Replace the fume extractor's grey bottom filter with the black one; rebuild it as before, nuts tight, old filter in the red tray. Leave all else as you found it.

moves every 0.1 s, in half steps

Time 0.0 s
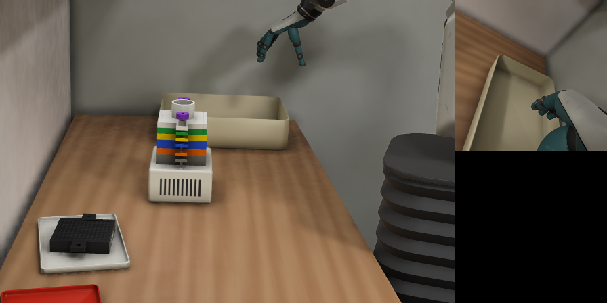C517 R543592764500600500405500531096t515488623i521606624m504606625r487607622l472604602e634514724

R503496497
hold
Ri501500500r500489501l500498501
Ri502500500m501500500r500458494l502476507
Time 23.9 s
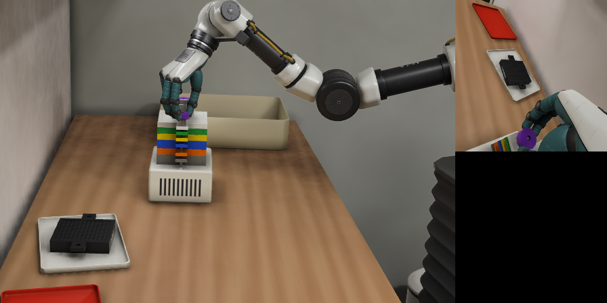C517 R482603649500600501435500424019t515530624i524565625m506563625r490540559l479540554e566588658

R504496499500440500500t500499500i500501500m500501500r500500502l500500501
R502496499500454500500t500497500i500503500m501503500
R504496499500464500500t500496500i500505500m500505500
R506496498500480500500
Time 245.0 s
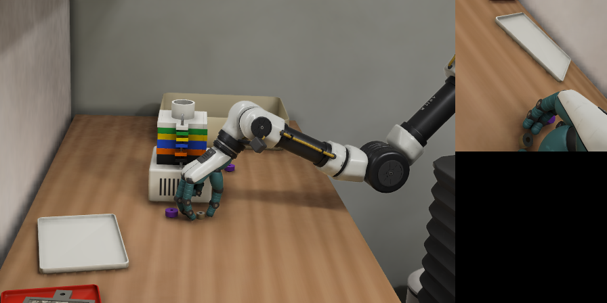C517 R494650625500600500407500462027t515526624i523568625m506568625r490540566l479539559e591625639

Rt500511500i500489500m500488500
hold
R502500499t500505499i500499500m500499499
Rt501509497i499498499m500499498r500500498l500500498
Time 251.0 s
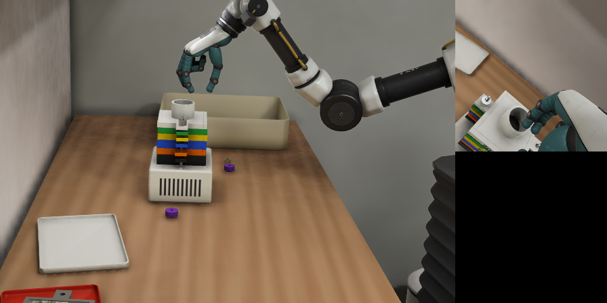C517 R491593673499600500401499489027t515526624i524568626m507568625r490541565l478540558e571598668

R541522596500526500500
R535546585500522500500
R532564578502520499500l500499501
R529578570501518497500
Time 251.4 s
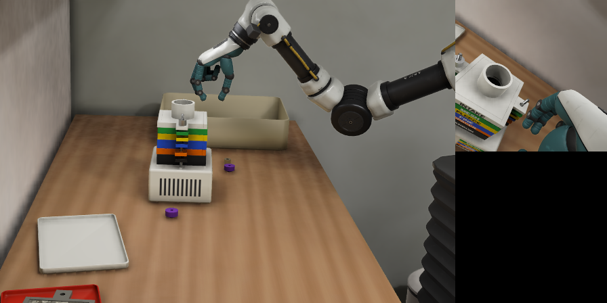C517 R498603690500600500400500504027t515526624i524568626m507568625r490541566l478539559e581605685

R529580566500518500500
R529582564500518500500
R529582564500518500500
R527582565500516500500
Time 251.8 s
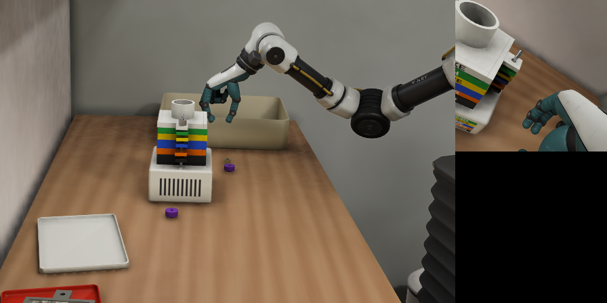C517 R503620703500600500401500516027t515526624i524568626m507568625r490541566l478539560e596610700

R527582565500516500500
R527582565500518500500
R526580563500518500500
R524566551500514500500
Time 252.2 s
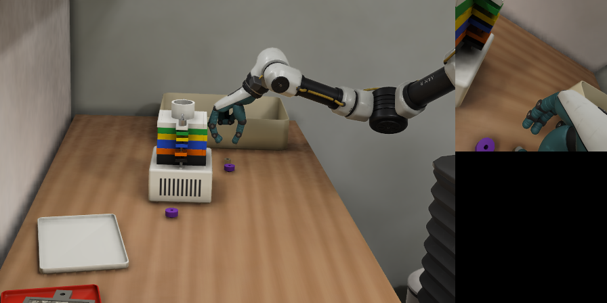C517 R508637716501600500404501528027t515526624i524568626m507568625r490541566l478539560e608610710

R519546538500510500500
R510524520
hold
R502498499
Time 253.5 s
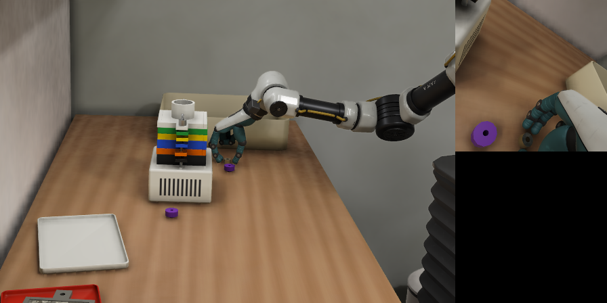C517 R509650720500600501405500531027t515526624i524568626m507568625r490541566l478539560e612615708

R504500499
Rt500511501i500488500m500488500
hold
Rt500504500i500497499m500497499
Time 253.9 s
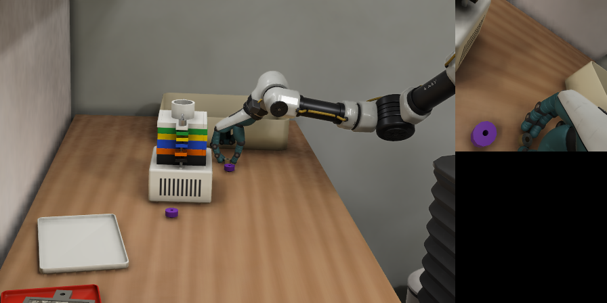C517 R509650720499600501405499531019t515530625i524564626m507563626r490541566l478539560e612615708

Rt501508497i499494498m500496498r500500499l501500499
Rt501512496i499494498m499495498r500500497l501500497
Rt501514496i499491498m499493498
R499486498i499493498r500500497
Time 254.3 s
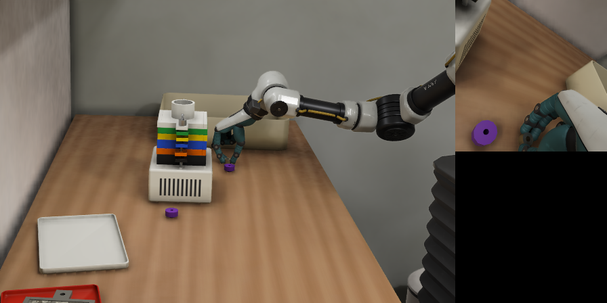C517 R509650720500600500405500531009t515534624i524558625m506558625r490541564l479539557e612615708

R501464497r500500497l501501497
R494436490
R484416476r500500497
R474406461r500500497l500500498
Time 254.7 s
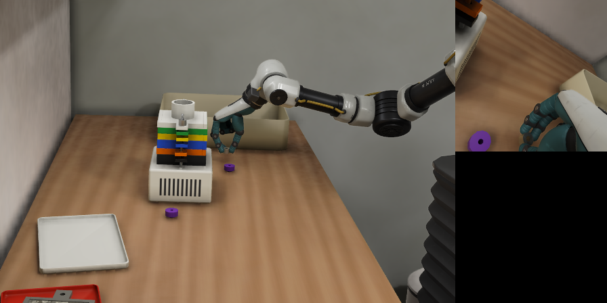C517 R508643719500600500405500531009t514534624i524558625m506558625r490540561l479540555e609612709

R465404449500498500500
R460404440r500501497l500500498
R457404439500498500500
R457404439500498500500
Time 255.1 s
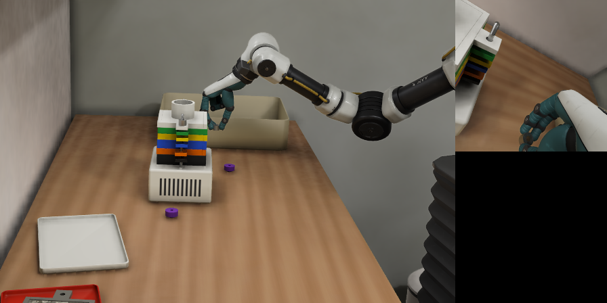C517 R499623708500600500405500530009t514534624i524558625m506558625r490541558l479540552e594611697

R458402441500496500500r500501498l500501499
R460404440
R460404440
R456410435502498499500
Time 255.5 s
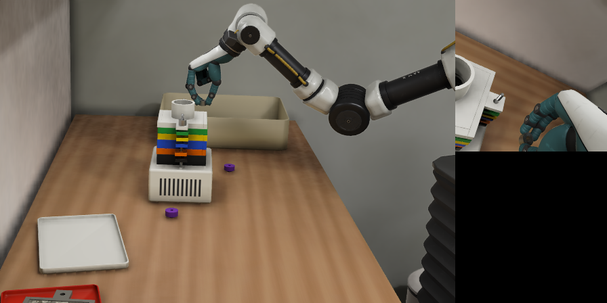C517 R492607698500600500404500528009t514534624i524558625m506558625r490542556l478541551e578603680

R452418431
R456450435501496502500
R469494454
R484522476
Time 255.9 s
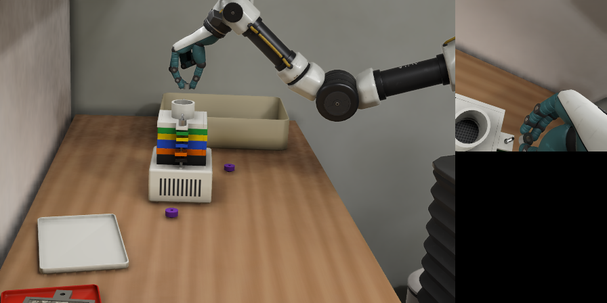C517 R482595684500600500403500526009t514534624i524558625m506558625r490542556l478541551e569593667

R495516491
hold
hold
hold
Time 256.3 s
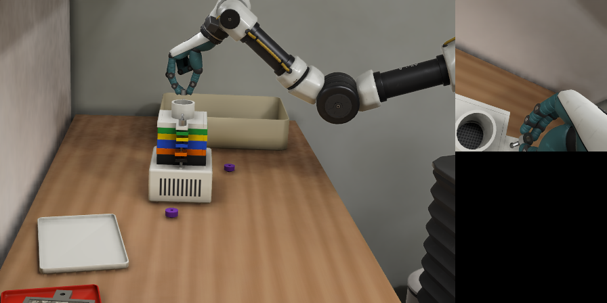C517 R481597684500600500403500526009t514534624i524558625m506558625r490542556l478541551e569594666

R504500499
R504504499498500501500
R504508499
R504508499
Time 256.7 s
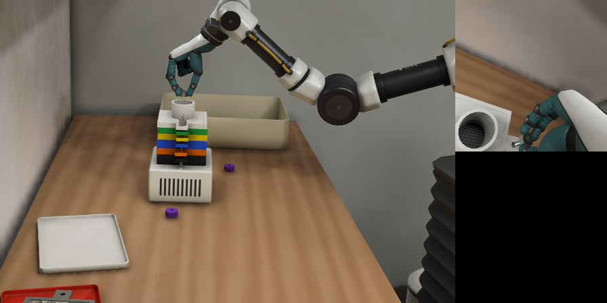C517 R481598683500600500403500526009t514534624i524558625m506558625r490542556l478541551e569595666

R504508499
R504508499
R504508499
R504508499t502511497i498493498m500495498r499501500l500501500
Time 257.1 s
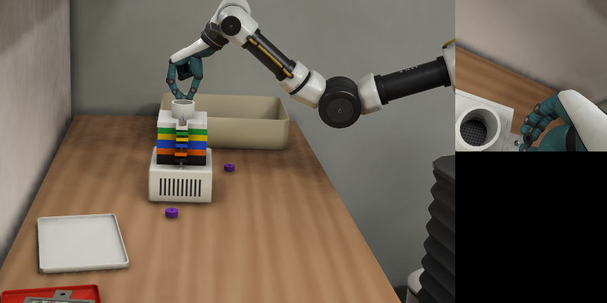C517 R481601683500600500403500526009t514534624i524558625m506558625r490542556l478541551e570596667

R504504499
hold
hold
R501506497
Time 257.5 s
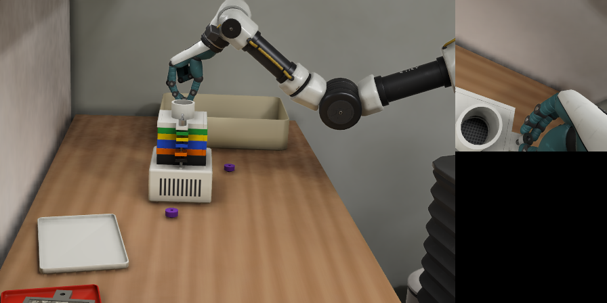C517 R481602684499600500403500526009t515534624i523558626m506558625r489543556l478542551e571597667

R501516497
R504520499
R504514499t501509498i499494498m500496499
Rt500503499i500498499m500499499
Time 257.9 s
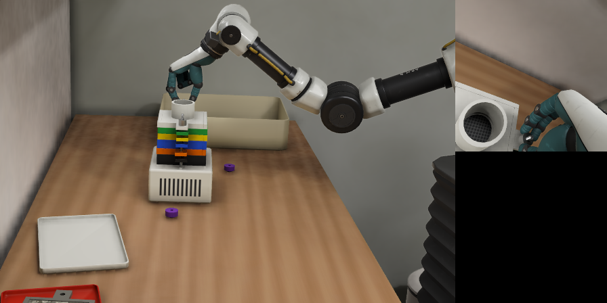C517 R481606684500600500403500526009t515534625i523558626m506558625r489543556l478542551e572599667

Rt500499500i500501500m500501500
Rt500497500i500504500m500503500
R502492499t500495500i500505500m500505500
R502472499t501491500i500510500m500510500r500499502l501498502
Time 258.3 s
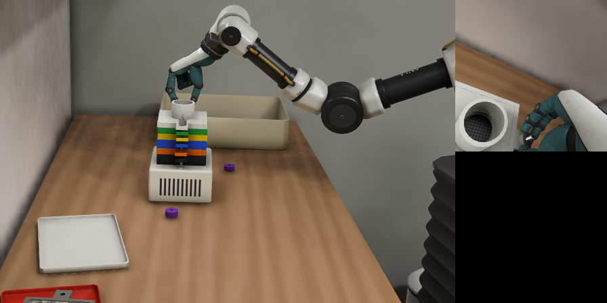C517 R481606684500600500403500526015t514531625i524561626m506560625r489543556l478542551e572599667

R502448495t501496500i500506500m500506500r500498507l500499503
R502432478500498500500t501492500i500509500m500510501l501498506
R502434454500494500500t500495500r500499503
R500454423500488500500m500505500r500500502l500500502
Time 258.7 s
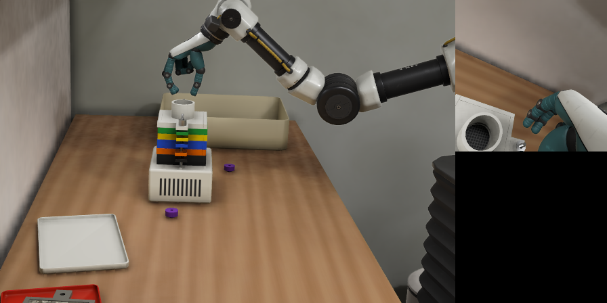C517 R481595680500600499403500524034t515522625i524571626m506571626r490541563l479539557e568593664

R499476396500484500500r500500502l500500502
R499490380502482499500
R498494379502482499500r500500502l501499502
R500508382500484500500r500500502
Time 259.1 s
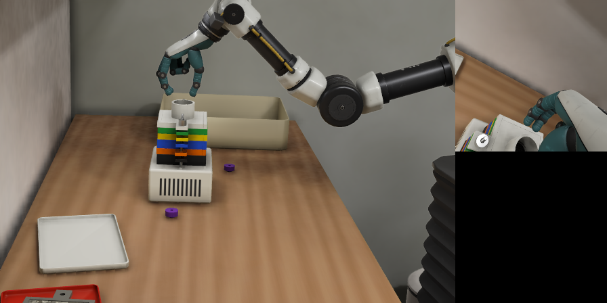C517 R480593658500600500401500513037t515521625i524573626m506573625r490541565l478539559e567592650

R498524389500486500500
R499548396500486500500l500500501
R499562402500484500500
R500576410500486500500
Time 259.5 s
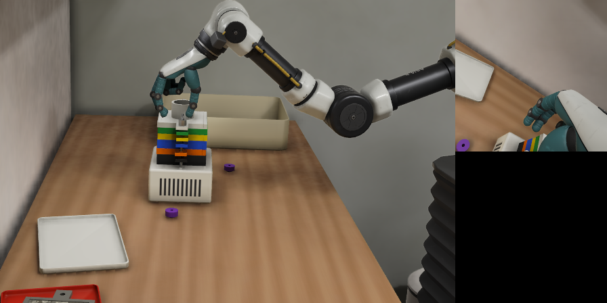C517 R479599639500600500400500504037t515520625i524573626m506573625r490540566l479539560e570595638

R500580416500488500500
R501592442500492500500
R503604469
R503614490
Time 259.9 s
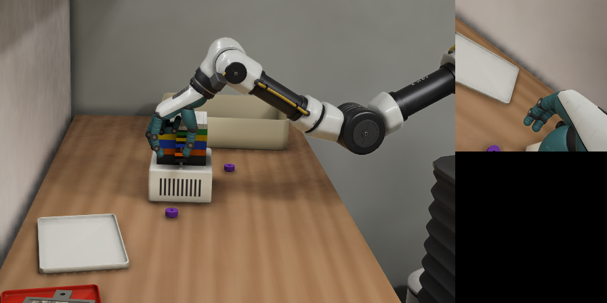C517 R479620625501600500400501497037t515520625i524573626m506573625r490541566l478539560e575603632

R501612497
R502594499
R504572499
R504536499
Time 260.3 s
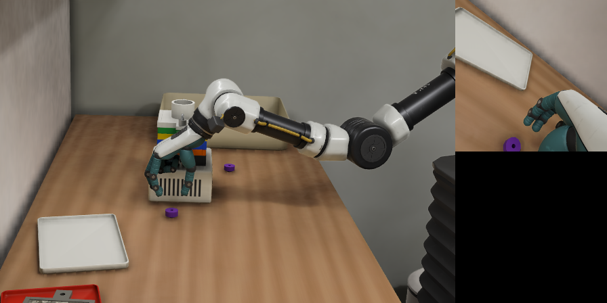C517 R479640625501600500400501497037t515520625i524573626m506573625r490541566l478539560e580610633

hold
R502496499
hold
R502496499
R502506499
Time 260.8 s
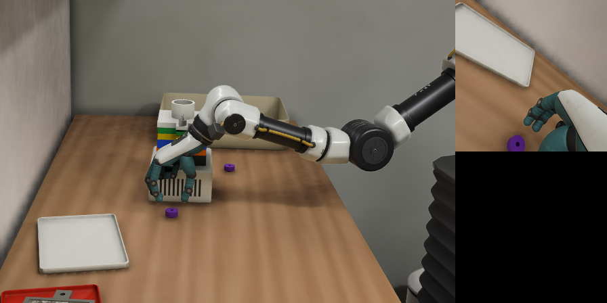C517 R479642625500600500400500497037t515520625i524573626m506573625r490541566l478539560e580611633

R501522502501498502500
R503536503
R503540501
R502530499
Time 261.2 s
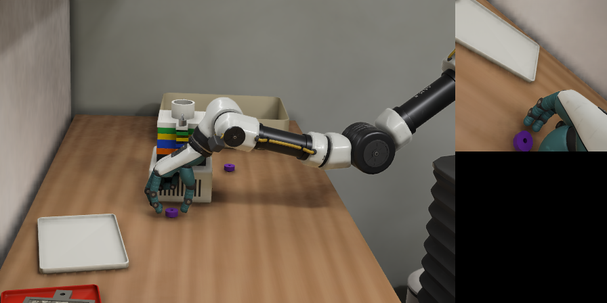C517 R478649625500600500400500496037t515520625i524573626m506573625r490541566l478539560e581613634

hold
hold
hold
R504496499t500506500i500489500m500489500
hold
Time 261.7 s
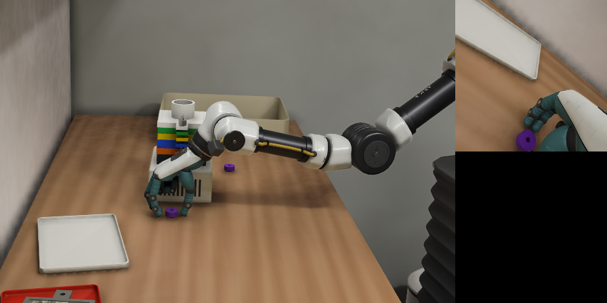C517 R478650625500600500400500496035t515521625i524571626m506571625r490541566l478539560e582613634

Rt500506500i500494500m500495500
Rt500506500i500497500m500497500
Rt500504499i500497499m500498499
R502496499t501508498i499493498m500495498r500500498l501501498
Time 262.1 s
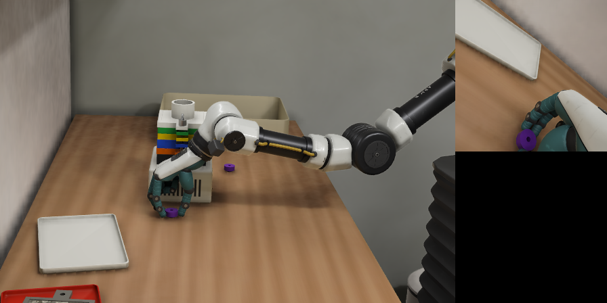C517 R479650625500600500400500496022t515527625i524564626m506564626r490541566l478539560e582613634

Rt501512496i499492497m500493497r500500497
Rm500494498l501501497
R502482499t501513496i499492498m500494498r500500497l501500497
R502460499m500494498r500500497
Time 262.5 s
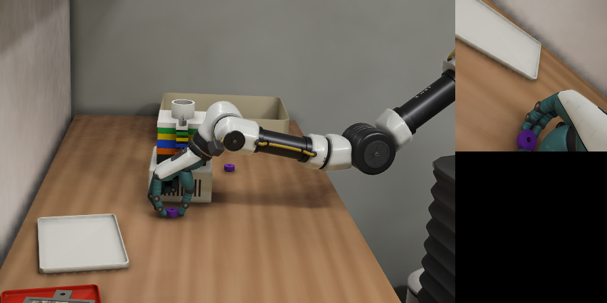C517 R478650625500600500400500496020t515527624i524562625m506563625r490541563l479540557e581613634

R502436499t501514497l500500498
R504422499m500493498r500500497l500500498
R504414499t502514497l500500498
R503412497t502515496r500501497l500501498
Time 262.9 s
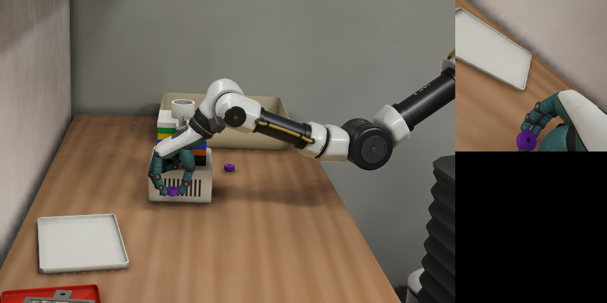C517 R478638625499600500400499496020t515527624i525562625m507562625r490540560l479540554e579610633

R503410497r500501497l500501498
R504412499i498492498m499493497l500501498
R503414501500498500500t502516496r500501498l500501498
R502422506500494500500
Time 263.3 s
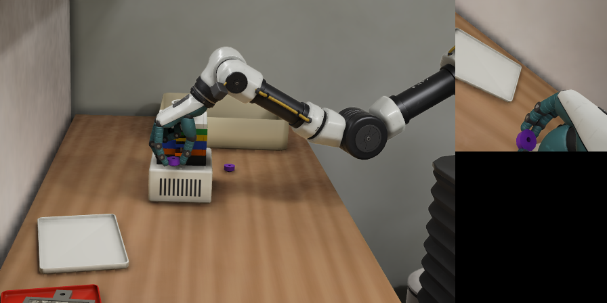C517 R479620625500600500400500496020t515527624i524562626m506562625r490541557l478541552e575604632

R504432511500486500500
R505446519499472498500
R507454523499462498500
R506458526500458500500
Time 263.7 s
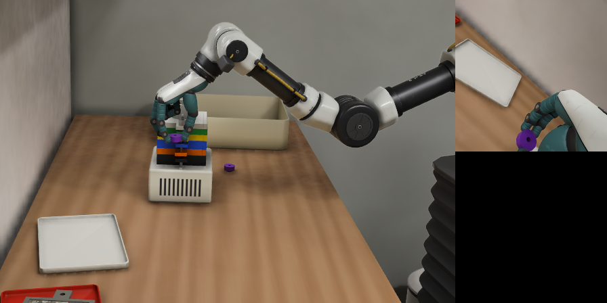C517 R479609629500600500402500479020t515528624i524562626m506562625r490542556l478542551e571598637

R506460528500458500500t502514496r500501499
R506460528500458500500
R506460528500458500500
R507462525500458500500
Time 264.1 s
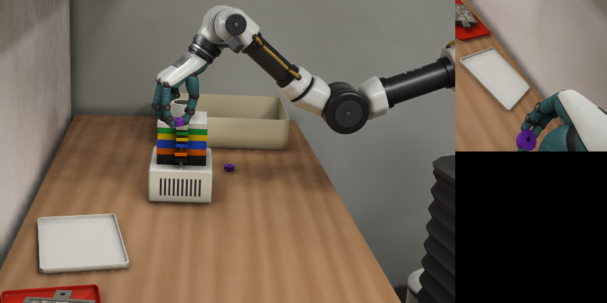C517 R480601634500600500412500452020t515527624i524562626m506562625r490543556l478542551e568593645

R508464527500458500500
R507466525500460500500
R506470526500460500500
R506470528500458500500
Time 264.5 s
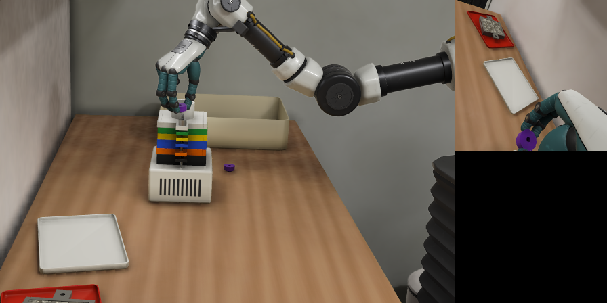C517 R480596639500600501427500432020t515527624i524562626m506562625r490543556l478542551e565585651

R506474528498458501500
R509478529498458501500
R508486527500460500500
R507492523500460500500
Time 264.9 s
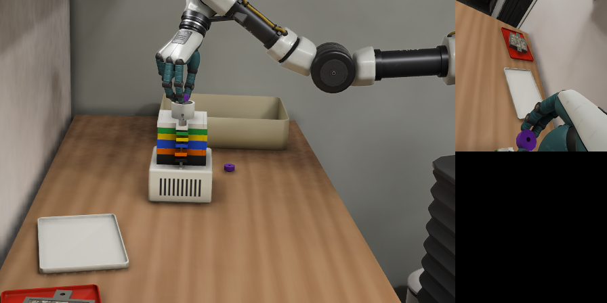C517 R481592646500600500453500412020t515527624i524562626m506562625r490543556l478542551e562573657

R506504517500468500500
R508522514500478500500
R507528508
R506518504501496502500
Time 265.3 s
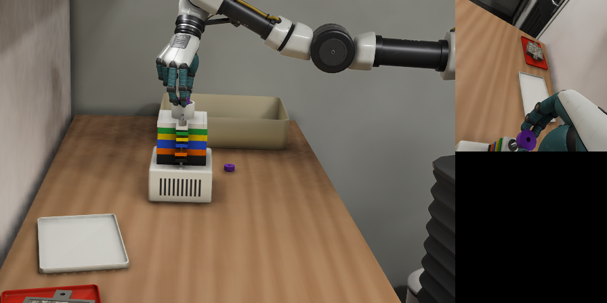C517 R482596649500600500468500405020t515527624i524562626m506562625r490543556l478542551e562565658

hold
hold
hold
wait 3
R507496497
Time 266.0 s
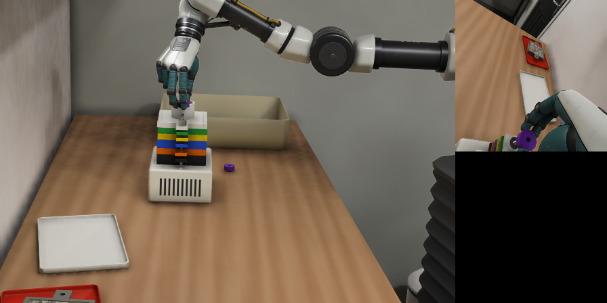C517 R482596649500600500469500405020t515527624i524562626m506562625r490543556l478542551e562566658

hold
hold
hold
R506498498
R506502498499502498500
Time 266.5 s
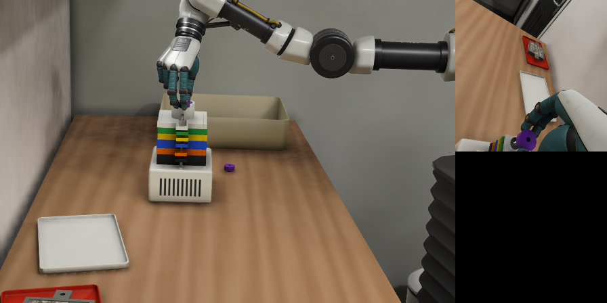C517 R482596649499600500468500405020t515527624i524562626m506562625r490543556l478542551e562567658

R507506495
R505508496
R505508496497500499500
R506508498t500515496i498491497
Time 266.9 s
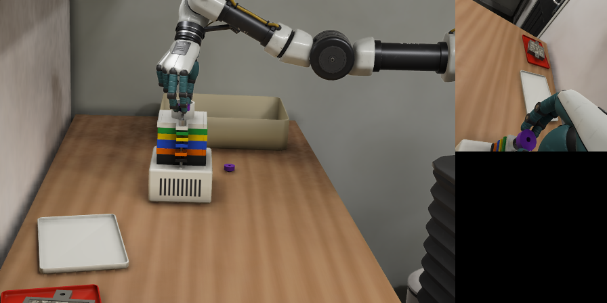C517 R482599649501600499468499405020t515527624i524562626m506562625r490543556l478542551e562568658

R506506498500500500500
R506508498
R506508498
R506512498
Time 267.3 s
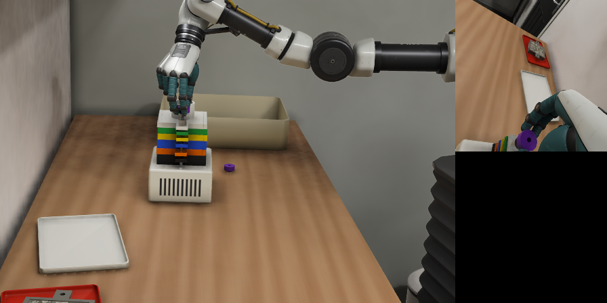C517 R482600649501600499468499405019t514527624i524561626m506562625r490543556l478542551e562569659

R504496499t502517496i499491497
Rt502517495
hold
Ri498491497
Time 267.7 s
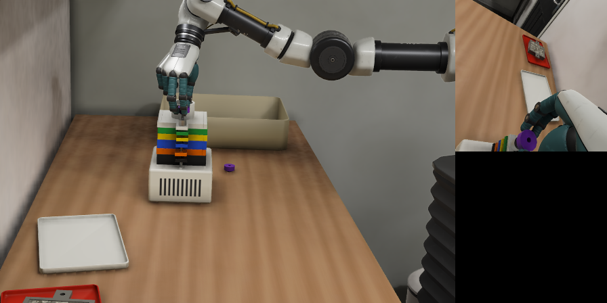C517 R482600649501600499468499405019t514527624i524561625m506562625r490543556l478542551e562568658

hold
hold
R506484498
R506474498
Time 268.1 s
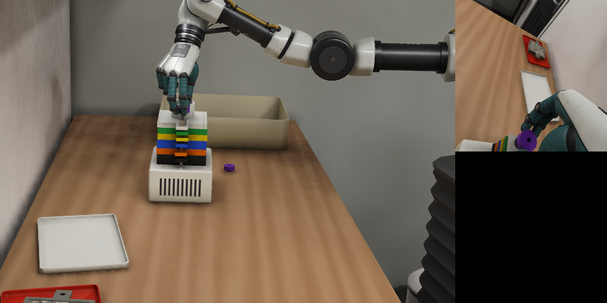C517 R482599649501600499468499405019t514527624i524561625m506562625r490543556l478542551e562568658

R506474498
hold
Rt503517495
hold
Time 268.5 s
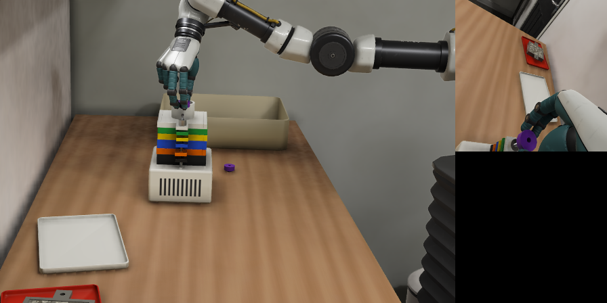C517 R482597649501600499468499405019t514527624i524561625m506562625r490543556l478542551e562566658

R506496498
hold
hold
R506490498500504500500
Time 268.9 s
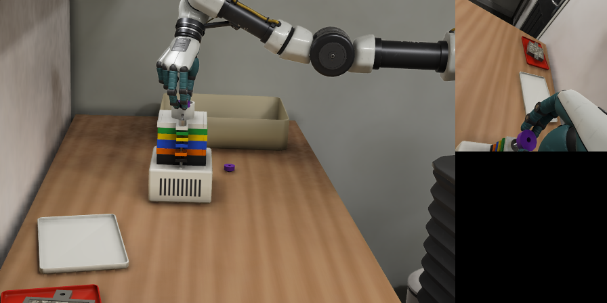C517 R482596649501600499467499405019t515527624i524561625m506562625r490543556l478542551e562566658

R506486498500510500500
R506490498498520501500
R506498498498526501500
R506504498498524501500
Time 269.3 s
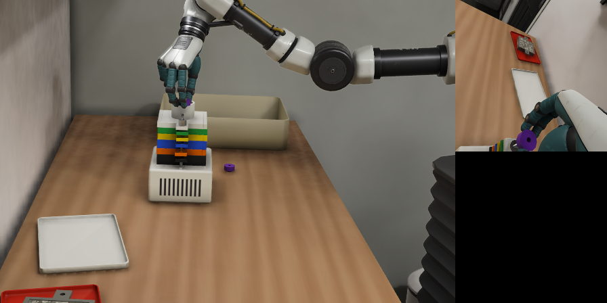C517 R482595649501600498457499410019t515527624i524561625m506562625r490543556l478542551e563574659

R503502497500518500500
R503502497500510500500
hold
hold
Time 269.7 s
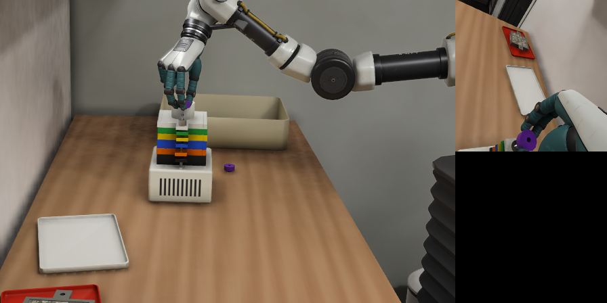C517 R482597648501600498449498414019t515527624i524561625m506562625r490543556l478542551e564579659

hold
hold
hold
R504494499
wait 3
R502498499
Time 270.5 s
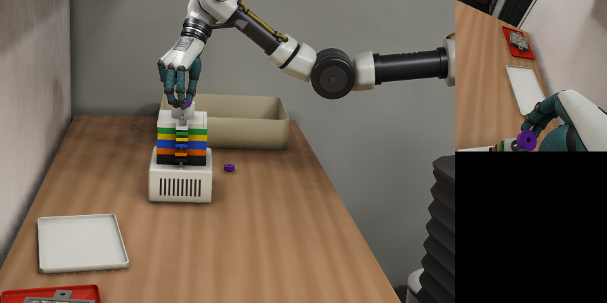C517 R482596648501600498450498414019t515527624i524561625m506562625r490543556l478542551e563579659

R502500499
R502504499501502502500
R504508499
R504508499
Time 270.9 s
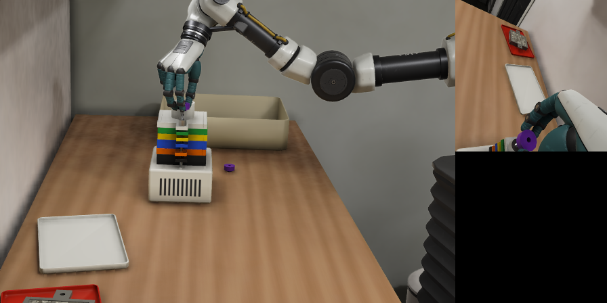C517 R482598649500600498449498414019t515527624i524561625m506562625r490543556l478542551e564580660

R504508499
R504508499
R504508499
R504506499
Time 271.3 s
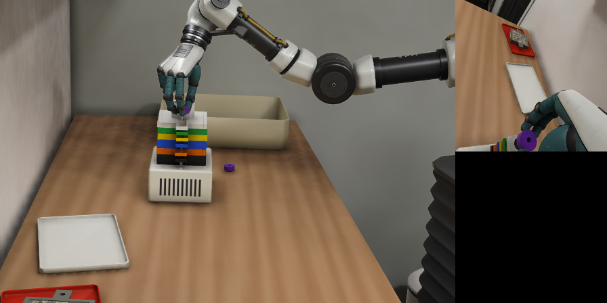C517 R482600649500600498449498414019t515527624i524561625m506562625r490543556l478542551e564581660

R504508499
R504508499
Rt504517495i498490496
hold
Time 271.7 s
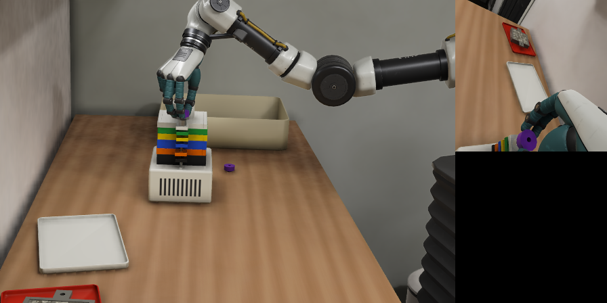C517 R482602649500600498449498414019t515528624i524561625m506562625r490543556l478542551e564583660

hold
R506496498502510499500
R506494498504524500500t502516496
R505496496504552499500
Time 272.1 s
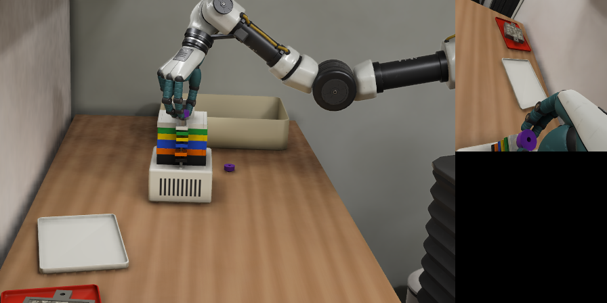C517 R482602649500600500440499420019t516528624i524562625m506562625r490543556l478542551e565585659

R503496497502580499500
R504496499500602500500
R503496497500614500500
R503496497500618500500t501515496i498490497
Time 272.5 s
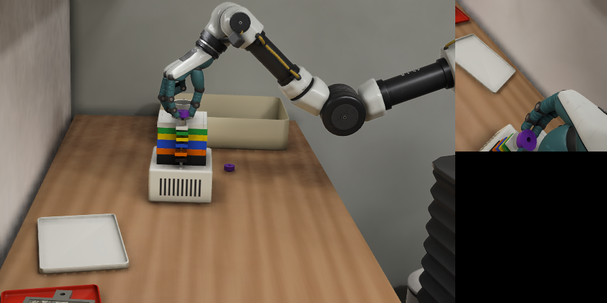C517 R482602649500600499403500477019t516528624i524562625m506562625r490543556l478542551e569597653

R503496497500620500500
R503496497502620499500
R503494497502620499500t502514496
R503494497503614501500t502513497i498491497
